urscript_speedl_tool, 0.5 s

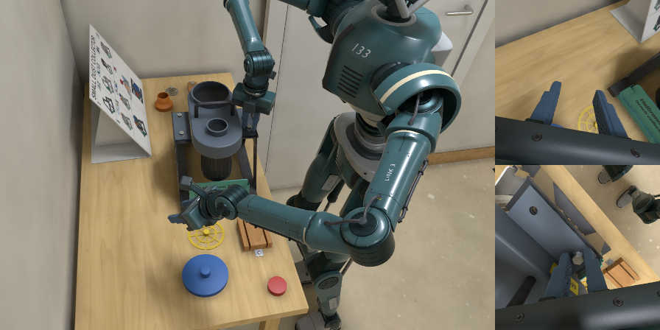R 62 859 998, -4 100 2, 95 5 -32, 19. L -109 899 701, -61 69 39, 53 0 85, 45. Base. Camera 1084, 5 72 70, 100 -6 0

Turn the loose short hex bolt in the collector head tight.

speedl(in_tool([0.000, 0.001, 0.000, 0.01, 0.01, -0.12]), a=5) # right
rq_move(235) # right
speedl(in_tool([0.000, 0.000, 0.000, 0.00, 0.00, 0.00]), a=5) # left
rq_move(151) # left
set_base([0.000, 0.000, 0.000])
